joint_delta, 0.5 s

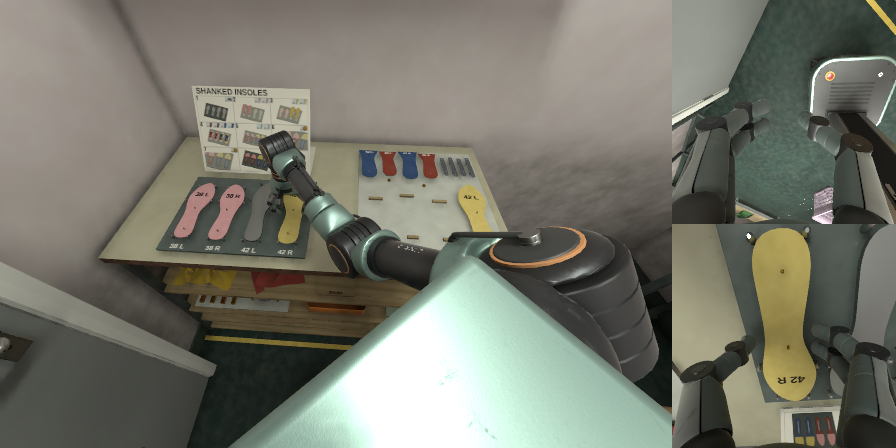R joints 42 0 62 -1 -103 -49, 628 -244 902, 2 -2 -100, 66 75 0, 61, tips 0 -40 146, 12 38 146, -12 39 146. L joints -38 9 128 0 -92 89, 207 290 774, -3 13 -99, -11 -99 -12, 30, tips 0 24 145, 12 -23 147, -12 -23 147. Torso joints 758. Base. Head -36 52. Camera 113 -44 1512, 50 -36 -79, -59 -81 0

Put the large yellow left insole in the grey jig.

R495504510504497499501t500501500i500500500m500500500 L496492505491501496500t500500500i500500500m500500500 B477469491
